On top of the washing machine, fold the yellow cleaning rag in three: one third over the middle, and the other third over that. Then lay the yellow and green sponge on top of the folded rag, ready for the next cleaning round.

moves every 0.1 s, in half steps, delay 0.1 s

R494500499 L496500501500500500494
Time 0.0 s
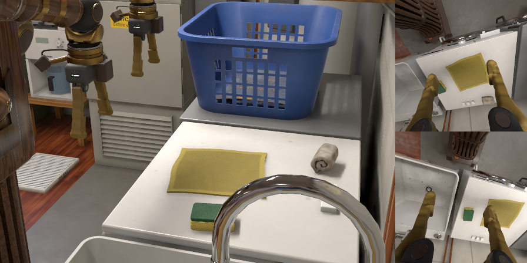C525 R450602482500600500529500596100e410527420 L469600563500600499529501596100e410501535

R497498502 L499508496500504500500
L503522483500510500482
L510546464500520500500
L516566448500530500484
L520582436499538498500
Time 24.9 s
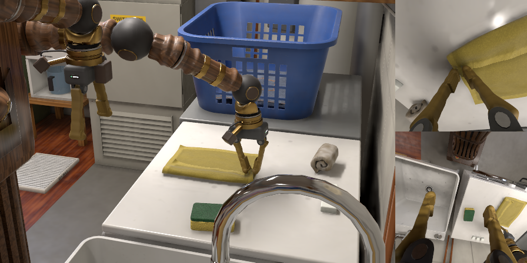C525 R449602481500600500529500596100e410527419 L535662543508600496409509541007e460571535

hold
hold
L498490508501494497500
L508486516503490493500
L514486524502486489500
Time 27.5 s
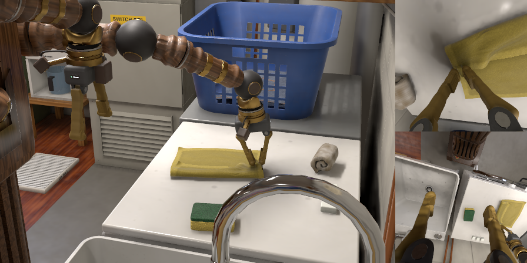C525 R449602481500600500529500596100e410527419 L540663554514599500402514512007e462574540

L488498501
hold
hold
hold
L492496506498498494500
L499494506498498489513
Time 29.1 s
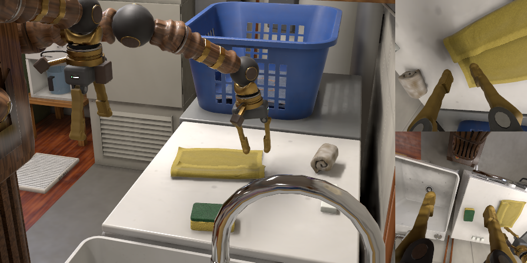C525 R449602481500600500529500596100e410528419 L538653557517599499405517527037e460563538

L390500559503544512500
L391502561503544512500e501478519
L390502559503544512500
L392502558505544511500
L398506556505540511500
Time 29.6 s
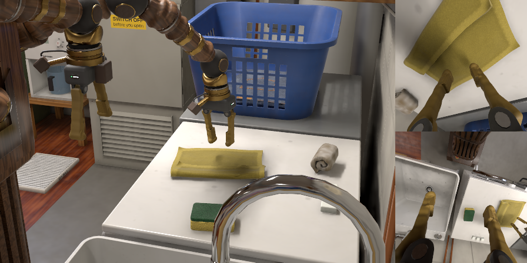C525 R450602481500600500529500596100e410527419 L514653569508600497418508557037e457548540

L407510552504532509500
L417520546503524508500
L428528541501516504500
L440534533
L453536527
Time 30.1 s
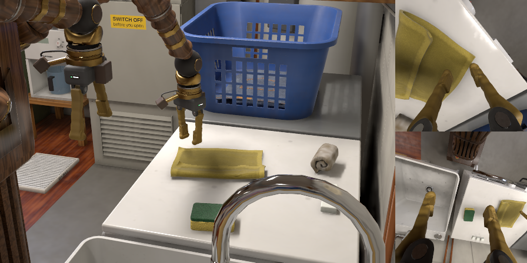C525 R449602481500600500529500596100e410527419 L495657579501600499434502575037e456541550

L471526517
L484512508
hold
hold
hold
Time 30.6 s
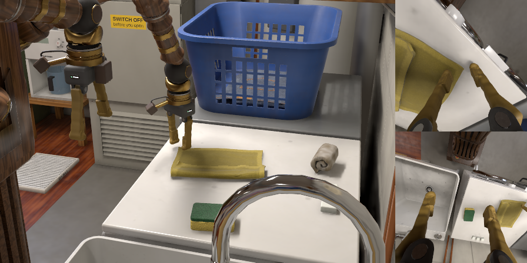C525 R449602481500600500529500596100e410527419 L489662582501600498435502576037e457541556

hold
L496502501503500501500
L497506499
L496510498
L498512497502498499500
L496512498e512542468
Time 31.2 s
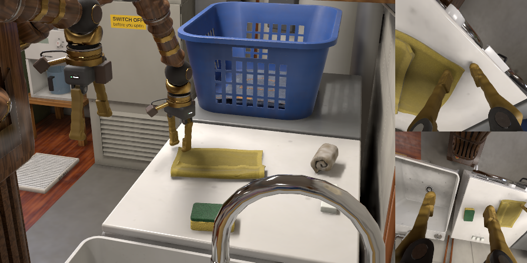C525 R449602481500600500529500596100e410527419 L489663582500600500435500576037e458542554

L496512501e512542468
L497512502e512540475
L497512502500500500500e512538482
R496500501 L496498501e507528478
hold
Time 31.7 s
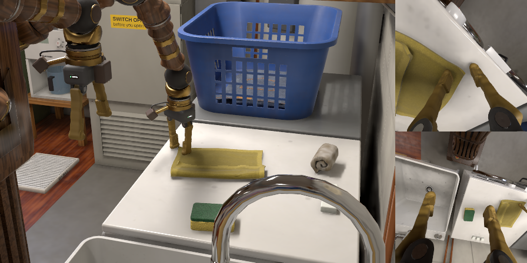C525 R449602481500600500529500596100e410527419 L489665581501600500435500576037e458545553

hold
hold
L495500503
hold
L498502504
L500504500
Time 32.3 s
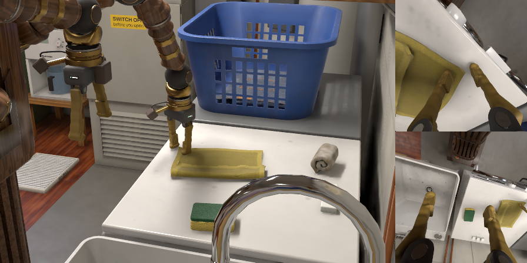C525 R449602481500600500529500596100e410527419 L489665581500600500435500576037e458545553

L504508495500500500488
L506508491
R498500501 L508508490500500500476
L504506492
L502506496500498500493
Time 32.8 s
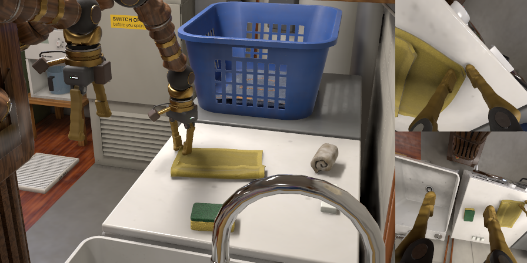C525 R449602481500600500529500596100e410527419 L491665579500600500435500576014e458546551

L502504496500498500494
L501502497
hold
hold
hold
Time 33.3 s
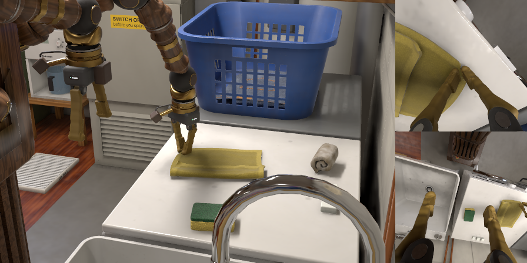C525 R449603481500600500529500596100e410528419 L492666578500600500434500575003e459546550

hold
L506484494
L515464483500502500500
L532448464502508499500
L543442449502514499500
L548446435500524500500
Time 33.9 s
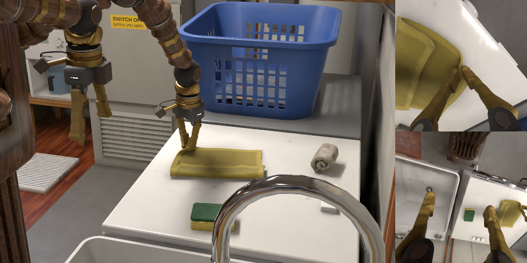C525 R449603481500600500529500596100e410528419 L496660574500600501436499577003e457544546

L545454427500532500500
L531462424499538498500e492522445
L512466425499540498500
L491470429499542498500
L471474435500544500500
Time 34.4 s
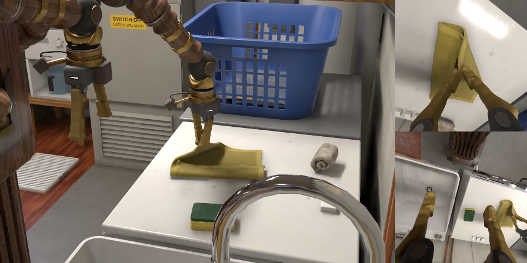C525 R449603481500600500529500596100e410527419 L504650556500600501462499592003e452540532

L452478446500544500500
L436484454498544501500
L421494468498542501500
L417508481498542501500
L431532486498540501500
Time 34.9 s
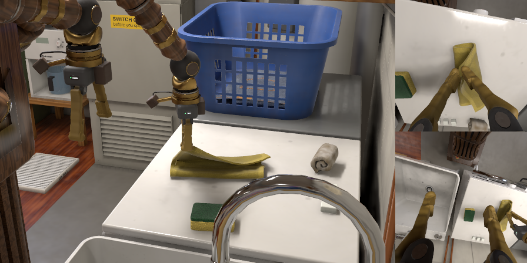C525 R449603481500600500529500596100e410527419 L490648546500600501495499600003e445531529

L451552487500536500500
L473562492500528500500
L488558496500518500500
L496538501499510498500
Le516540484
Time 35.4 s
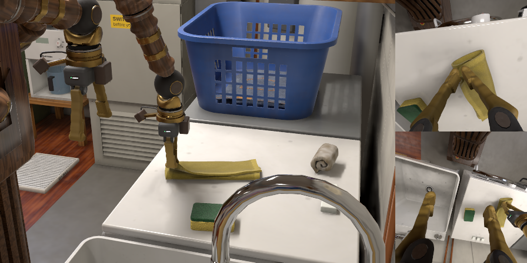C525 R449603481500600500529500596100e410527419 L484659544500600501515499599003e448534533

hold
hold
hold
hold
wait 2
L494496499498500501522
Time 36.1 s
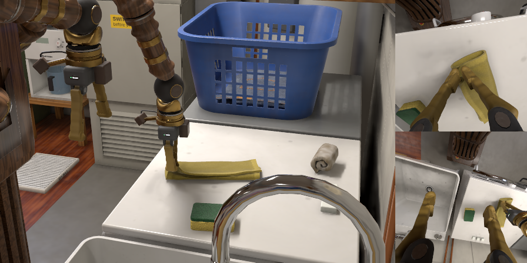C525 R449603481500600500529500596100e410527419 L484660544501600500516500599003e449535533

L493492497498498501534
L493484493
L493476490500500500517
L498462482500500500500
L506450472500500500516
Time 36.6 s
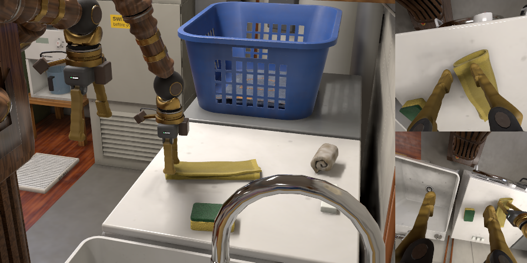C525 R449603481500600500529500596100e410527419 L484658542500600500515500599039e448534532

L518438452
L529436432500498500517e479506454
L540448416e492516467
L546464407500498500510e510530479
L549480400e525548483
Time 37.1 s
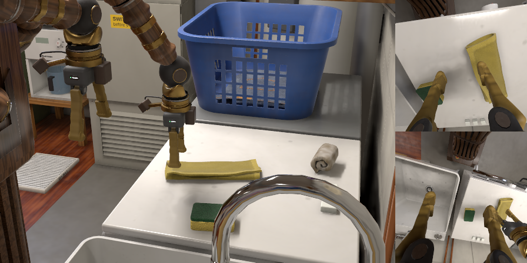C525 R449602481500600500529500596100e410527419 L489645530500600500515500599066e440529524

L550490395498498501508e535562488
L550498395e541574489
L548504398499498498503e543586486
L543516406499498498500e545598484
L538526417e545608489
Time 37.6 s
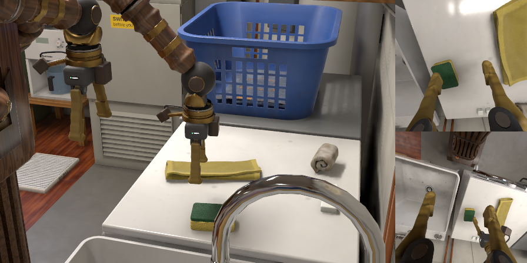C525 R449603481500600500529500596100e410527419 L503644505499600501514499599085e444539520

L527532436497498499500
L519532456
L506522477
L499510491
hold
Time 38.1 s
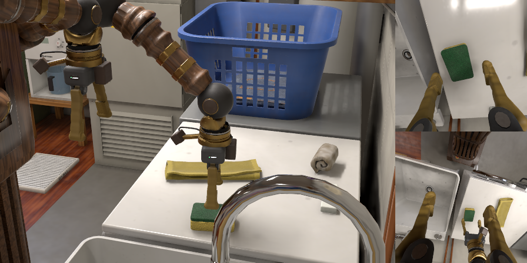C525 R449603481500600500529500596100e410528419 L509650493499600500513500599085e448549517

hold
hold
hold
L497498502
hold
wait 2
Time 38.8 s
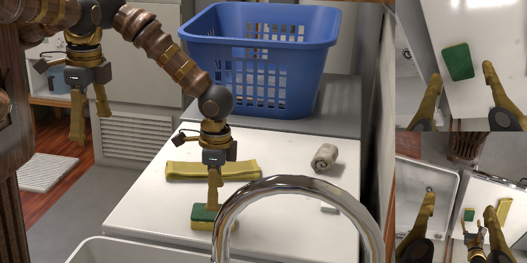C525 R449603481500600500529500596100e410528419 L509650493499600500513500599085e448550518

L492510498
L492526496501500497500
L491542494
L492548496
L492546498
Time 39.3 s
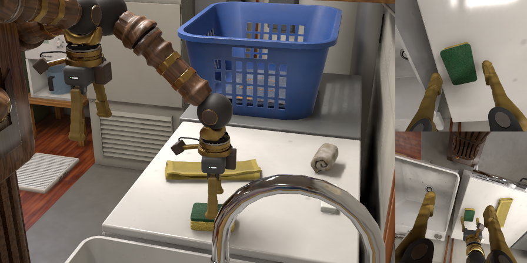C525 R449603481500600500529500596100e410528419 L509656492500600500513500599085e449553517

L492540503500498500482
L492526503
L492514503
L494504502
hold
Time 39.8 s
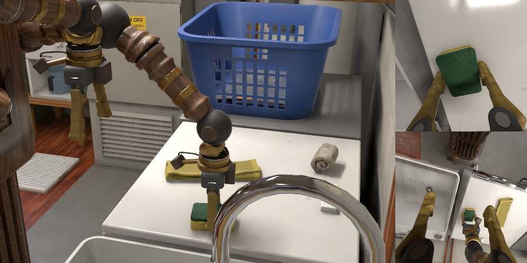C525 R449603481500600500529500596100e410528419 L509663492500600501512499599067e450559516

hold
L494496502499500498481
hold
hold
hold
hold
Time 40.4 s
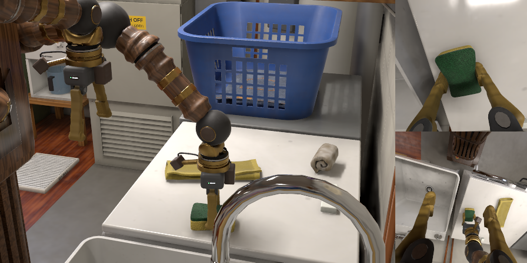C525 R449603481500600500529500596100e410528419 L509663492501600500512500599050e450559516

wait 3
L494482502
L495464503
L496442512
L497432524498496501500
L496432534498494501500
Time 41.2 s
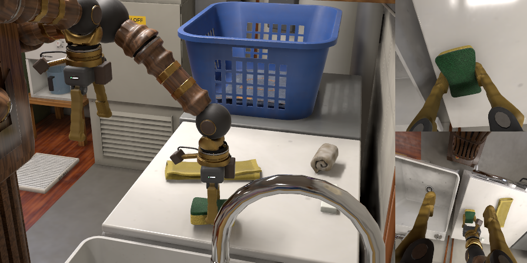C525 R449603481500600500529500596100e410528419 L509657493501600500512500599053e449552517

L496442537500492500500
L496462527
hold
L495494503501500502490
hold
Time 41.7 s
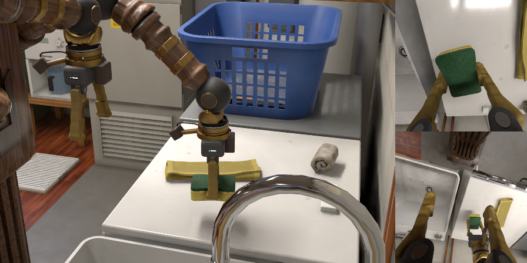C525 R449603481500600500529500596100e410528419 L509648498501600500508500600055e448545519

hold
hold
hold
L496498527497498499500
L499498553
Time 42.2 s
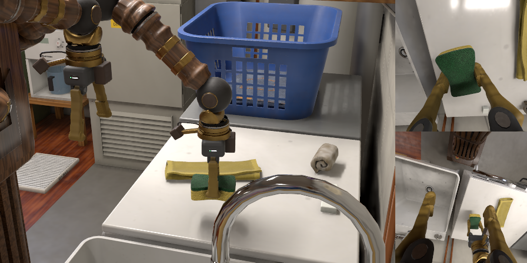C525 R449603481500600500529500596100e410528419 L509648498500600501508499600047e448545520

L500498587499494498500
L502498607500494500500
L501498620500492500500
L501498624500492500500
L502498626500492500500
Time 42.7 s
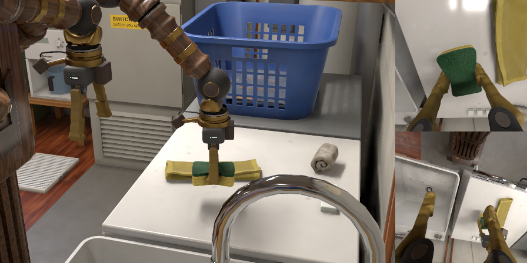C525 R449603481500600500529500596100e410528419 L510648519500600500504500600046e451539533

L502500621500494500500
L502506607500494500500
L498516588
L498532566500496500500
L498546547
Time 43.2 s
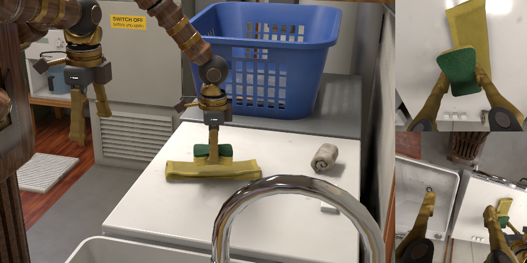C525 R449603481500600500529500596100e410528419 L510650543500600499499501600046e455538547

L498550530
L496544519
L495528511
hold
hold
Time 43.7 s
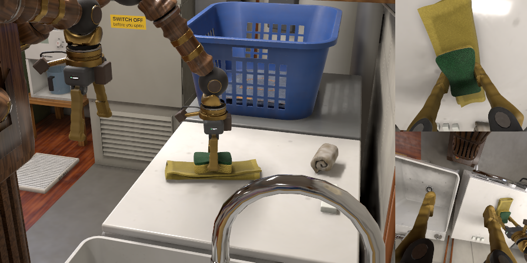C525 R449603481500600500529500596100e410528419 L510659548500600499499501600046e458544550

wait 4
L496498501
hold
hold
L494496502499500498521
L494494502499500498539
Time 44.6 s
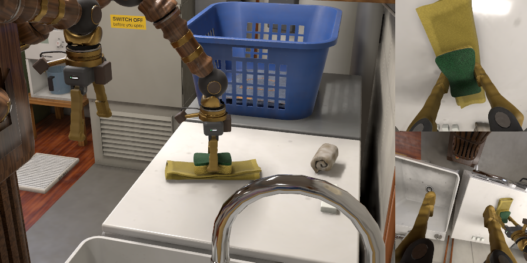C525 R449603481500600500529500596100e410528419 L510659548500600499499501600048e458544550

L497490502
L497486502
L497472502
L495454503
L492428506
